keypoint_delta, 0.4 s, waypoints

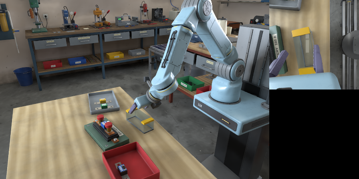R 39 464 835, -36 79 50, 82 0 57, 72. Base. Camera 1399, -1 42 91, 100 2 0

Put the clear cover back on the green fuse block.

R495541493501501500501500500 B500500500
